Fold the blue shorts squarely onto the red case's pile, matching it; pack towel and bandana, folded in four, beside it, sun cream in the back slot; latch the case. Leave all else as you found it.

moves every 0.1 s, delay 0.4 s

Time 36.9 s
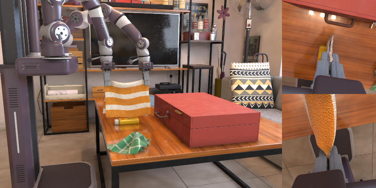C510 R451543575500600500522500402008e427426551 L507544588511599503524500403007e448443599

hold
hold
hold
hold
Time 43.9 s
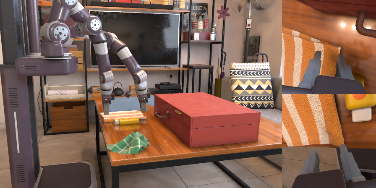C510 R448583588492593537521538410041e435465553 L503583602510591540522537410030e452482592

R508486466486500497506 L495485501486500500506
R508486465486500497500 L494485501486499501500
R508486465487500497506 L492485502487499501506
R510485464491500500500 L481483503491501503500
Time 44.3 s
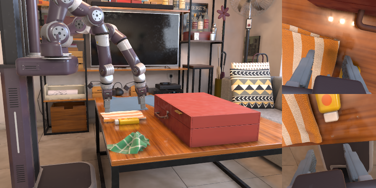C510 R451577574496598520522521405054e439454552 L501577602510597522523520405054e452469598

R513484462495500504506 L469481504495502506505
R514483461497500505500 L463481504498503508500
R513485464497500505500 L464483504499503508500
R507491478 L477489503
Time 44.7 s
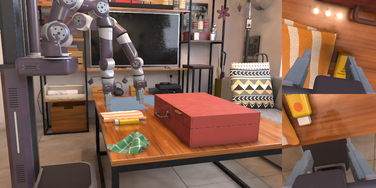C510 R455570559499600502523502403066e445445553 L498571603509600504523502403066e451459605

R501498492 L491496501
R499500499499500500500 L498499500500500502500
R499500500
hold
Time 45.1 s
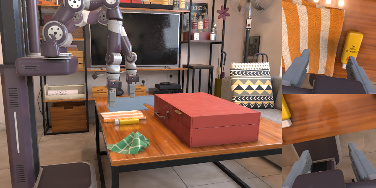C510 R460563544492600499522501403072e460437544 L483563605500600501519501402071e447448608

hold
hold
hold
Re499500499
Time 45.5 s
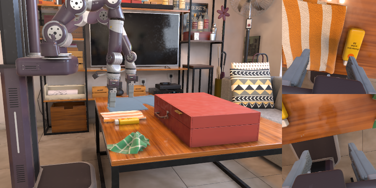C510 R461563543492600498523500403072e462437543 L482563605498600501519501402071e446447608

R500499500500500500505e500500499 L498499501500500500506
R504494489500500502500 L487493502499501502500
R510487474499500504506 L473486503499502505506
R512484464499500505500e486491463 L465482504499503507500
R513484461498500505506 L462480504499503508505
R512483461496500508500 L459480504499503508500
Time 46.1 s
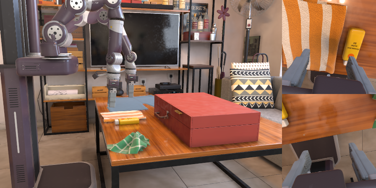C510 R461563543492600498523500403077e462437543 L482563605498600501519501402077e447447608

R516480452493500509505 L462479505498503508506
R516482455495500507500e494494471 L462481505498503509500
R514482463497500506500e494495476 L462480505499503508500e488481503
R509487474e496497484 L472485503499502506500
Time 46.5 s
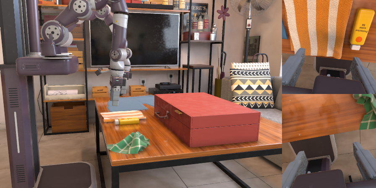C510 R465557532488599502522504403089e467431531 L468556607489599499515501401088e441439610

R504494489e499499494 L488494501
Re501501500 L497499501
Re501500501
Re500501501
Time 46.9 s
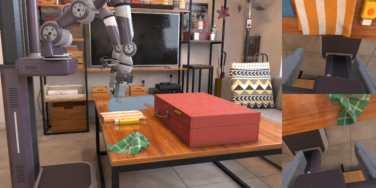C510 R472549512476597496522501403094e464428518 L452548609478598498510500400094e435429612

Re500501500
Re500500500
R498499501e501500500
Re501501500
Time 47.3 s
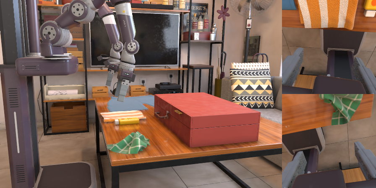C510 R473548510475597495522500403094e464427516 L450546609475597498509500400094e434428612

Re500501500
Re500501500
Re500501500
hold
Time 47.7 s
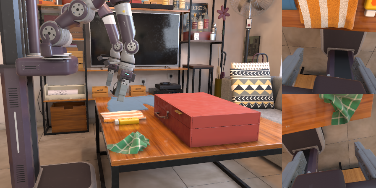C510 R473548510475597495522500403094e464427516 L449546609475597498509500400094e434428612

hold
R500504515501492500497 L502505506500507499497
R500509531502484499494 L504510511499514498494
R500511537503481498500 L505512514498517497500
R499510537503481498500 L506512514498517497497
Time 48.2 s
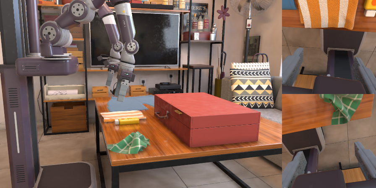C510 R473548510475597495522500403094e464427516 L449546609475597498509500400094e434428612

R499510536503482498500 L505512513498517497500
R499510536504482498495 L505511512498517497497
R499511536504481498500 L505511512498516497500
R500511536504481498497 L506511512499516496500
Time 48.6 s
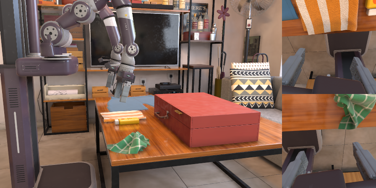C510 R473552520478597492541502409088e466429525 L451550613477597500492498400088e436431614

R500511536504482498500 L506512512499517496500
R499510536504482497497 L506511512498517497495
R499510537504481497500 L505511512498517497500
R500511537504481498497 L505511512499516497497
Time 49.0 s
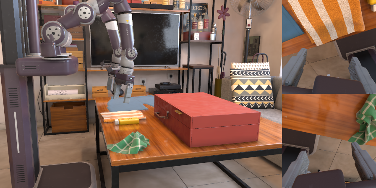C510 R473557536482598491565504424083e467433538 L454555618481598502467496406082e439435617

R500511536504481498500 L506511512499516497500
R500511536504482498497 L506512512498517497497
R500510537504482498500 L506511512498517497500
R500510537503481498497 L506511511499516497497
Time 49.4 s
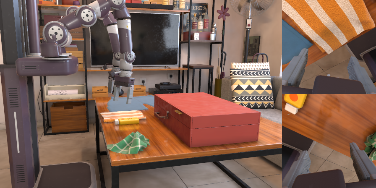C510 R474562552488599491583505445077e466437551 L457561624487599503443495418077e441439620

R500510537504481498500 L506511511499516497500
R500511536504481498497 L506511511498517496497
R500511536504482498500 L505511511498517496500
R500510537504482498497 L506511511499516497497
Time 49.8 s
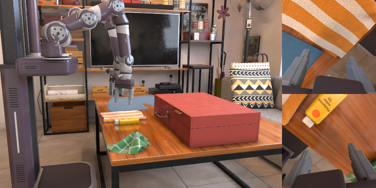C510 R474567568493600493595505471071e463443562 L460566629492600503424496435071e443443624

R499510537504481498500 L506511511499516497500
R499511534504482498500 L505512510498516497500
R500516521503489498500 L503517506499510498500
R500522507 L501522502
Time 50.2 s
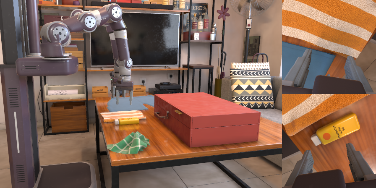C510 R475572584497600496600503499065e459449572 L463572634497600502410498457065e445448629

R500525500 L500524500
R500525499 L499524499
R499524499500500500500 L499524499
R499522499 L500522499
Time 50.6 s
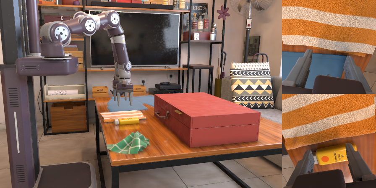C510 R475578597500600500597500522062e456456579 L465578639501600500403501477062e447454634

R499514499 L500513499
hold
hold
hold
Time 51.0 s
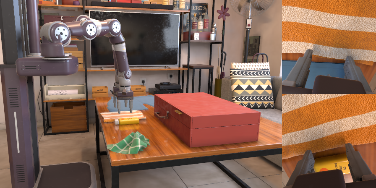C510 R475589597500600500597500523062e457467580 L465590639501600500403501477062e450465634

hold
hold
R501499499
hold
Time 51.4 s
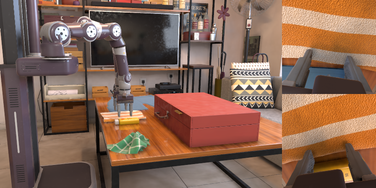C510 R475593597500600500597500523062e458470581 L465593639501600500403501477062e450468634

hold
R500499499
hold
hold
R499503499 L500503499
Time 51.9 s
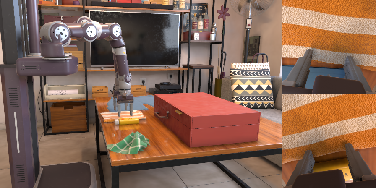C510 R475593597500600500597500523062e458470580 L466593639501600500403501477062e450468634

R499507499 L500506498
R499508499 L500507498
R499507500 L500507499
R499507500 L500506499
R500506499 L499506499
R500504499
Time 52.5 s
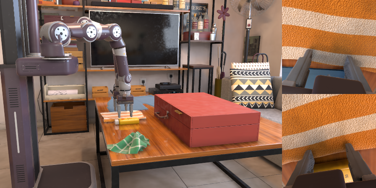C510 R475594597500600500597500523062e458472580 L466595638501600500403501477062e450470634

hold
hold
hold
L499501499
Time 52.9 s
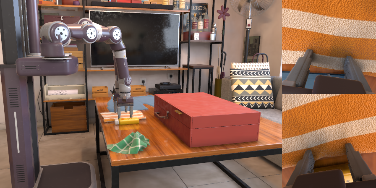C510 R475597597500600500597500523062e458475581 L466598638501600500403501477062e451473634

R500502499501500499490 L500502499500500500490
R500502499501500499490 L500502499500500500490
R499502499500500500490 L499501499500500500490
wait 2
L499501500500500500503
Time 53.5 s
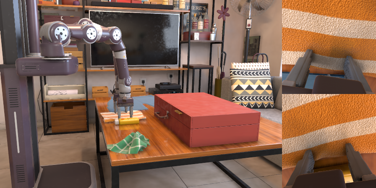C510 R475598597500600500597500523062e458475581 L466598638501600501403501477062e451473634

hold
R500501499500500499503
hold
hold
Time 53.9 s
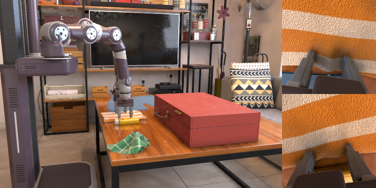C510 R475598597499600500597501523052e458475581 L466598638501600501403501477052e451473634

hold
R499501499500500500490 L499501499500500500490
R499501499500500500490 L500501499500500500490
hold
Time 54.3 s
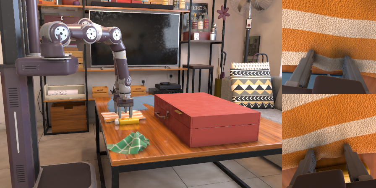C510 R475598597500600500597500523055e458476581 L466598638501600501403501477055e451473634

R500501500501500500503 L499501500500500500503
hold
R500501499500500499493 L499502499500500500490
R499501499500500499490 L499502499500500500490
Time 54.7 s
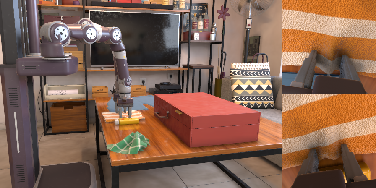C510 R475598597500600500597500523045e458476581 L466598638501600500403501477045e451473634

L499501500500500500503
R500501499500500500503
hold
hold
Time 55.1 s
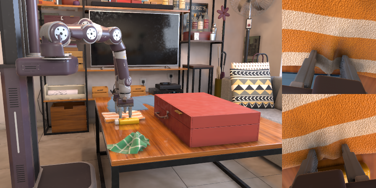C510 R475598597500600500597500523046e458476581 L466598638501600500403501477038e451473634

hold
hold
R500501500500500500493 L499501500500500500490
R499501499500500500490 L499501500500500500490
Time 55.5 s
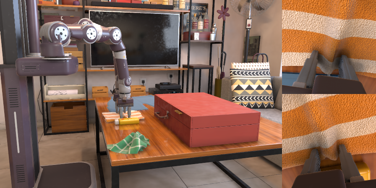C510 R475598597500600500597500523038e458476581 L466598638501600500403501477041e451473634

hold
R499501499500500500503 L500501499500500500503
R500501499500500500495 L500501499500500500495
hold
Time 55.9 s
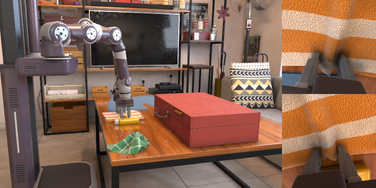C510 R475598597500600500597500523032e458476581 L466598638501600500403501477031e451473634

hold
hold
R499501499500500500490 L499502500500499500490
R499501499500500500490 L499501500500499500490
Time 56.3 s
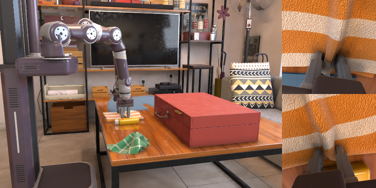C510 R475598597500600500597500523027e458476581 L466598638501600500403501477027e451473634

R499501499
R499501499500500500493 L499502500500500500494
hold
L498501499500500500493
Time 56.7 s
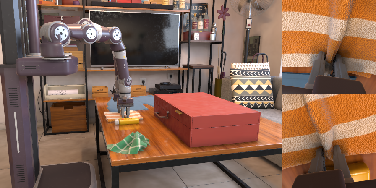C510 R475598597500600500597500523019e458476580 L466598638501600500403501476018e451473634

L498502499500500500493
L499502500500500500503
hold
hold
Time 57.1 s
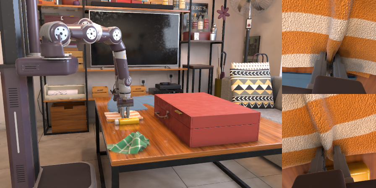C510 R475598597500600500597500523019e458475580 L466598638501600500403501477010e451473634

R500499500 L500499500
hold
hold
R499501499500500500507
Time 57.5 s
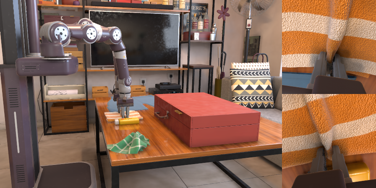C510 R475598597500600500597500523016e458475580 L466598638501600500403501477014e451473634

hold
R499500499500500500490 L500500500500500500493
R499501499 L499501500500500500493
R499502499500500500495 L499501500500500500494
R500503498500500500495 L499501499500500500495
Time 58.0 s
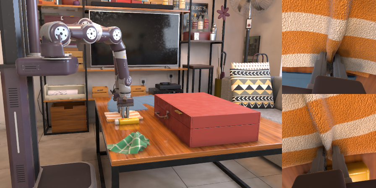C510 R475598597500600500597500523016e458475581 L466598638501600500403501477014e451473634

R499503498500500500495 L499501499500500500495
R499503498 L499501500500500500495
hold
hold
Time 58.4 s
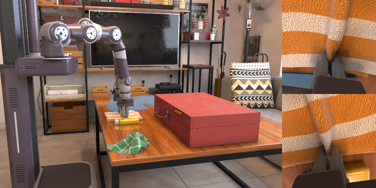C510 R475597597500600500597500523011e458475581 L466598638501600500403501477009e451473634

R500497498 L500495500
R501491498 L500489501
R501487499 L500485502500500501500
R501484499 L500484502
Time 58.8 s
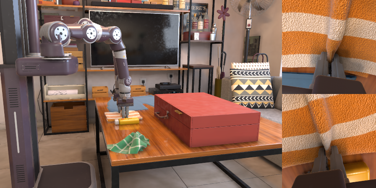C510 R475598597500600501597500523011e458475580 L466598638501600500403501477009e451473634

R502480499 L501480501
R502478499 L501477501
R501476498 L502476501
R502475498 L502475501
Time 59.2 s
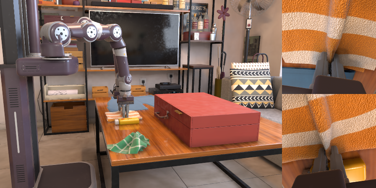C510 R476593597500600501597500523010e458472580 L466593639501600500403501477009e450469635

R502476498 L501475501
R501476498 L501475501
R502476499 L502475501
R502475498 L502475501
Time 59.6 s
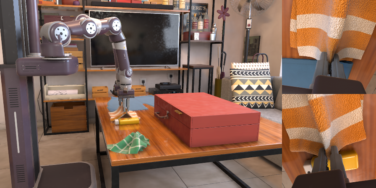C510 R477584597500600501597500523010e458463579 L467584639501600500403501477009e449461635

R502475498 L502475501
R501477498 L501477501
R501486498 L500485501501501501500
hold
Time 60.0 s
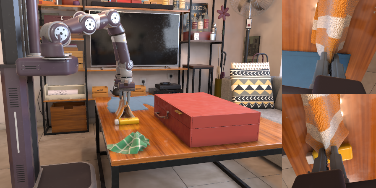C510 R478573598500600501597500523010e456454577 L468573640501600500403501477009e446451634

hold
hold
hold
hold
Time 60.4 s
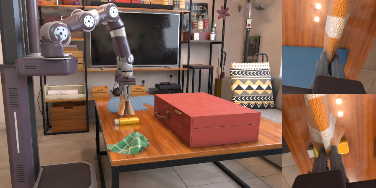C510 R479566598500600501597500523010e455447575 L469566640500600500403500478009e444444633

hold
hold
hold
hold
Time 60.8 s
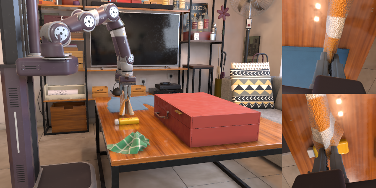C510 R479566598500600501597500523010e455447575 L469566640500600500403500478009e444444633

hold
hold
hold
hold
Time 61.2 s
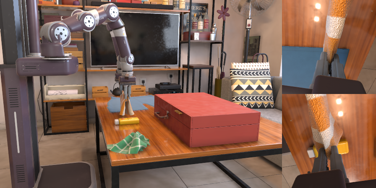C510 R479566598500600501597500523010e455447575 L469566640500600500403500478009e444444633

hold
hold
hold
hold
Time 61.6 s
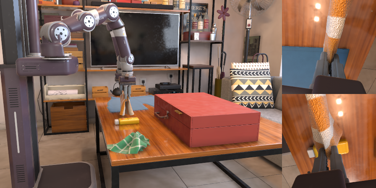C510 R479566598500600501597500523010e455447575 L469566640500600500403500478009e444444633

hold
hold
hold
hold
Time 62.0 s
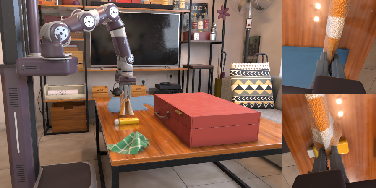C510 R479566598500600501597500523010e455447575 L469566640500600500403500478009e444444633

hold
hold
hold
hold
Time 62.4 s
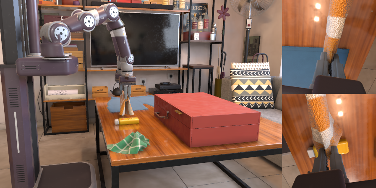C510 R479566598500600501597500523010e455447575 L469566640500600500403500478009e444444633

hold
Re501502500 Le506498502
hold
Re501502500 Le508498503
hold
Re501502500 Le507499503
L499499500
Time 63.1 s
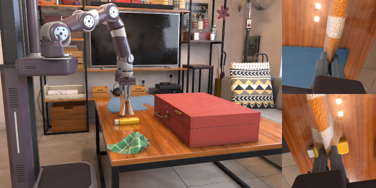C510 R479566598500600501597500523010e455447575 L469566640500600500403500478009e445444633

R504500500 L504500501
R513502502 L513501503
R520503504 L520503505
R521504505 L523503505
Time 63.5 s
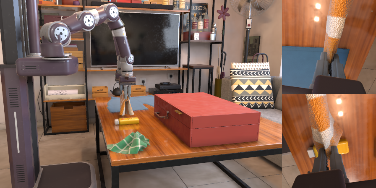C510 R479566598500600501597500523010e455447575 L469566640500600500403500478009e447442634

R515505504500500498500 L516504504500500499500
R504507501500500497500 L504506501501500497500
R496508499501500497500 L496508499501500496500
R494509498501500496500 L494509498501500496500
